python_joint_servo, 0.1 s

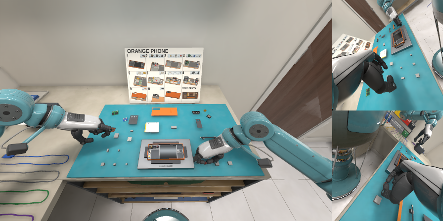R joints 35 50 -37 129 83 -79 -32, 328 -147 14, -9 1 -100, -1 100 1, 0, tips 18 35 107, 19 55 108, 6 44 69. L joints 28 65 -11 131 89 -76 -18, 382 246 96, 0 0 -100, -43 90 0, 14, tips 17 -27 107, 17 -67 108, 6 -43 74. Torso joints 261. Base. Head 0 46. Camera 167 0 467, 70 0 -72, 0 -100 0
right.servo_j([0.616, 0.875, -0.646, 2.258, 1.452, -1.382, -0.551])
right.gripper.move(0.000)
right.move_thumb(0.018, 0.035, 0.107)
right.move_index(0.019, 0.055, 0.108)
right.move_middle(0.006, 0.044, 0.069)
left.servo_j([0.485, 1.141, -0.193, 2.291, 1.556, -1.334, -0.321])
left.gripper.move(0.014)
left.move_thumb(0.017, -0.027, 0.107)
left.move_index(0.017, -0.067, 0.108)
left.move_middle(0.006, -0.043, 0.074)
torso.move(0.261)
base.move(0.000, 0.000, 0.000)
head.move(0.000, 0.800)

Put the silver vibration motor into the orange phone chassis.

right.servo_j([0.631, 0.876, -0.640, 2.269, 1.466, -1.394, -0.535])
right.move_thumb(0.019, 0.038, 0.105)
right.move_index(0.019, 0.053, 0.107)
right.move_middle(0.006, 0.044, 0.067)
